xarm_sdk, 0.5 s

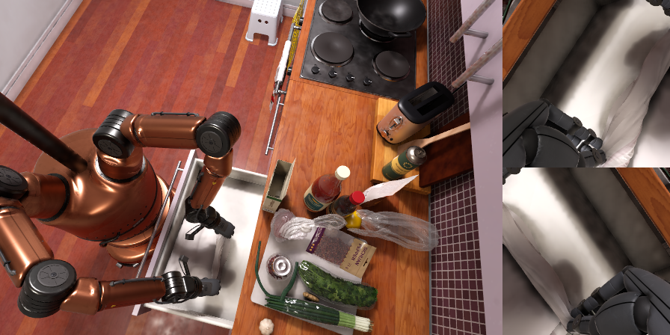R 521 186 754, -2 -2 -100, 59 81 -3, 0, tips 10 31 106, 15 42 105, 2 42 106, -11 39 102. L 393 310 756, -3 -1 -100, -81 -58 3, 0, tips 13 -31 104, 17 -43 106, 4 -41 106, -10 -39 102. Camera 549 261 1833, -29 24 -93, 52 85 6
right.set_servo_cartesian([520.8, 185.7, 754.2, -178.4, -0.4, 144.1])
right.set_gripper_position(0)
right.move_thumb(10.1, 30.5, 105.9)
right.move_index(14.5, 41.9, 105.1)
right.move_middle(2.2, 42.2, 106.3)
right.move_ring(-10.8, 38.5, 101.8)
left.set_servo_cartesian([392.5, 309.6, 756.0, 178.2, 0.3, -54.3])
left.set_gripper_position(0)
left.move_thumb(12.6, -30.8, 104.1)
left.move_index(17.5, -43.1, 105.7)
left.move_middle(3.5, -41.3, 105.8)
left.move_ring(-10.2, -38.5, 101.9)

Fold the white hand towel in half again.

right.set_servo_cartesian([522.2, 187.7, 743.1, -180.6, -0.3, 143.9])
right.move_thumb(14.7, 54.9, 96.7)
right.move_index(16.7, 29.4, 100.2)
right.move_middle(4.4, 34.8, 102.3)
right.move_ring(-10.8, 39.2, 102.1)
left.set_servo_cartesian([392.8, 311.8, 743.4, 180.0, 0.4, -54.3])
left.move_thumb(14.4, -47.1, 97.6)
left.move_index(16.5, -30.2, 100.0)
left.move_middle(4.0, -36.3, 102.8)
left.move_ring(-10.2, -38.5, 102.0)
